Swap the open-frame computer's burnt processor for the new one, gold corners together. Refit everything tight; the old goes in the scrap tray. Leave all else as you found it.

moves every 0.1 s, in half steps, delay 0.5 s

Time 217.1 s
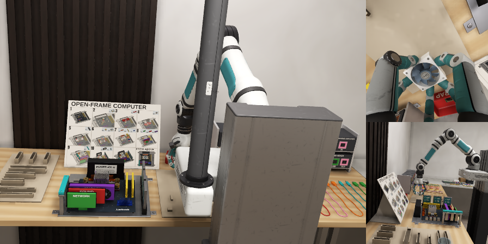C520 R515684637501600497487503599053t500461646i534489646m514530644r487530644l465489646e538542579

R412496452
R412498452
R412498452
R413498451
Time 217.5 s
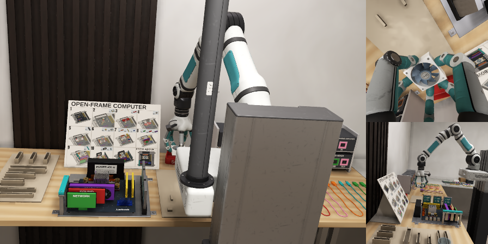C520 R506666633501600497487503599053t500461646i534489646m514530644r487530644l465489646e536531568

R412498452
R412496452
R412496452
R413498451m506463485r493463485l540513475
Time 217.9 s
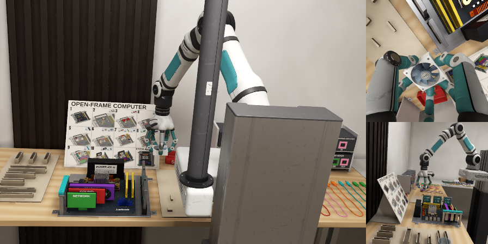C520 R487665623501600497487503599053t500461646i534489646m514530644r487530644l465489646e527532563

R414498453
R414498453499500503500
R418508455
R428526461498500501500
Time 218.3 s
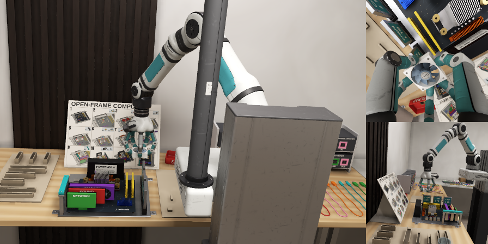C520 R466665613501600497487503599053t500461646i534489646m514530644r487530644l465489646e518535559

R448542470
R474552483
R490542492
R499518498
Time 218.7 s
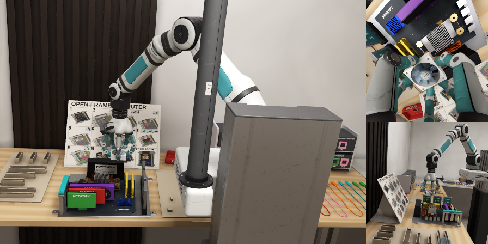C520 R447665603501600497487503599053t500461646i534489646m514530645r487530644l465489646e508540555

R502502499
R503496498
hold
R503502498i460514474m506464485l540512475
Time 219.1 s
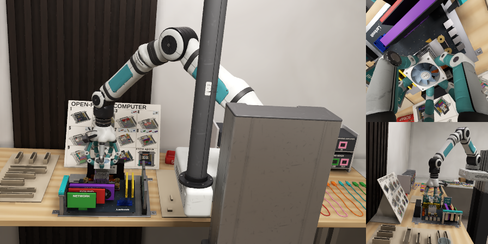C520 R437675598501600496487504599054t500461646i534489646m514530645r487530644l465489646e501548555

R503510498501498502500
R503514498
R503516498503500501500i461514475r493464485l539512476
R503514498
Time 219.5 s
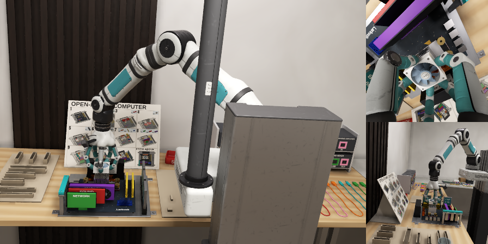C520 R437677598501600496487504599054t500461646i534489646m514530645r487530644l465489646e501548555

R502510496
R501506497
R502504499
R502508499t500533484i460514474m506465486r494465486
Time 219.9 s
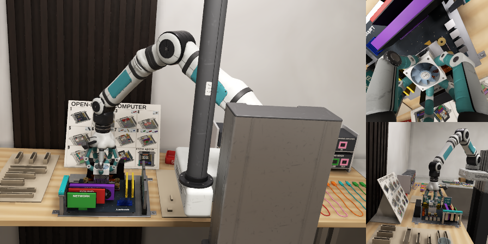C520 R437679598500600497487503599054t500461646i534488646m515529645r486530645l465488646e501550556

R502512499
R503514498
R503518498
R503524498t500532485i463513478m485470480r516469480l537513478
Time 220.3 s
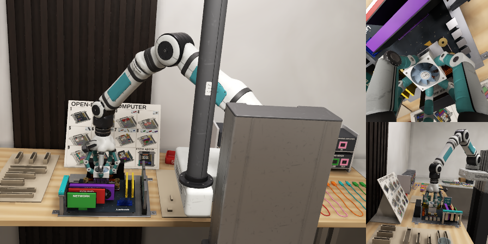C520 R437681598500600498487502599054t500461646i534488646m514529644r485529645l465488646e500551556

R503526498
R503530498
R502534499
R503532498
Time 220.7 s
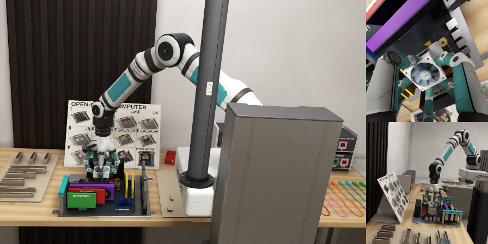C520 R437681598500600498487502599054t500460646i534488646m514529644r485529644l465488646e500551556

R503526498
R503518498
R504510500
R504508500
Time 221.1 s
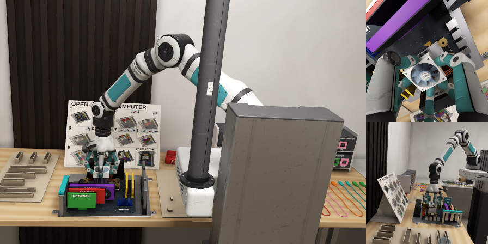C520 R437682598500600497487503599053t500461646i534488645m512530643r487530644l465488645e499552556

hold
hold
R502496499
R502484499
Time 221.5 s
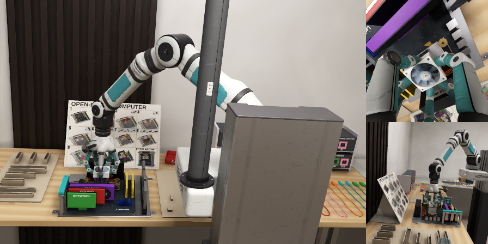C520 R437682598500600497487503599053t500461646i534488645m512530643r487530644l465488645e500551556

R502474499
R502468499
R503478498500498500500
R502492499
hold
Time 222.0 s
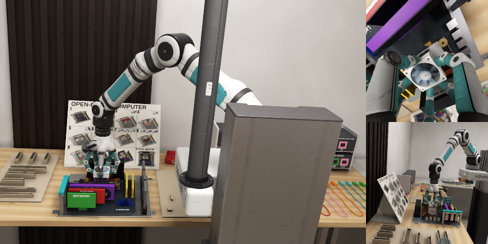C520 R437681598500600497487503599053t500461646i534489645m512530643r487530644l465488645e500550556

R502498499
R503498498
R503506498
R502514499498502501500
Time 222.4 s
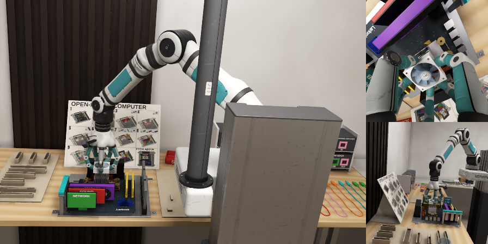C520 R437677598500600498486502599053t500461646i534489645m512530643r487530644l465488645e501548555

R502518499
R503516498
R503512498
R503508498
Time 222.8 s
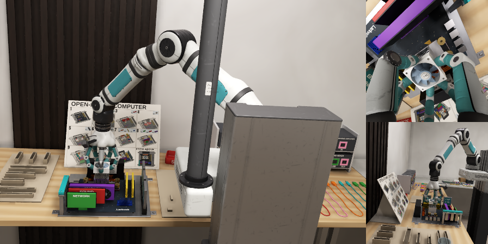C520 R437677598500600497486503599053t500461646i534489645m512530643r487530644l465488645e501548555

R502506499
R502506499
R502508496
R501506497
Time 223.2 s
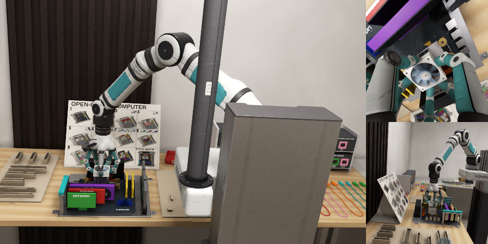C520 R437681598500600496487504599053t500461646i534489645m512530643r487530644l465488645e500551556

R503508498
R503512498
R503518498
R503522498
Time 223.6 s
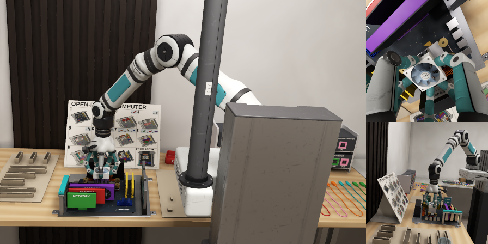C520 R437683598500600497487503599053t500461646i534489645m512530643r487530644l465489645e500552557

R503524498
R502526496
R502528496
R502526496
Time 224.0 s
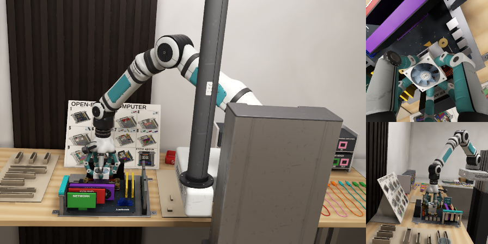C520 R437683598500600497487503599053t500461646i534489645m512530643r487530644l465489645e499552557

R503520498
R503512498
R502504496
R502498496
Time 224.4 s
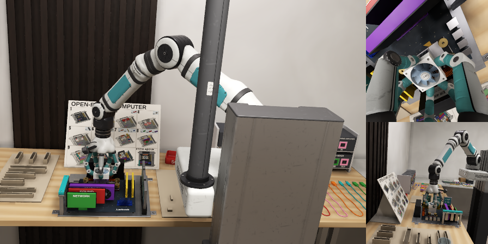C520 R437683598500600497487503599053t500461646i534489645m512530643r487530643l465489645e499553557

R502496496
hold
hold
hold
R503494498
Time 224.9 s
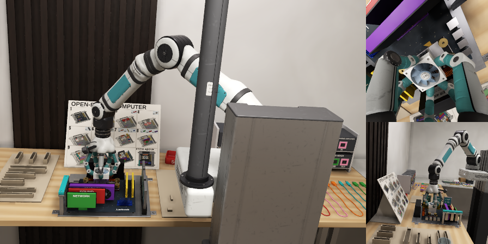C520 R437683598500600496487504599053t500461646i534489645m512530643r487530644l465489645e499553557

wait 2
R502496496t500517495i479507492m492483493r508483493l521507492
Rt500499500i499500500m500499500r500499500l501500500
Ri501500500m501500500r499500500l500499500
Rl500500499
